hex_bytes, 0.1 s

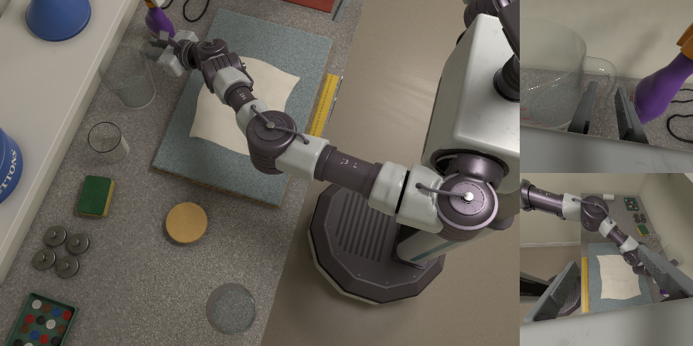R 94 739 581, -40 60 -70, -92 -31 26, 104. L -292 1045 682, -82 41 39, 45 5 89, 30. Camera 2045, 0 95 31, 100 0 0

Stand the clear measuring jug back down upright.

8028028048008008000008087FC71C7FD7E37FD531
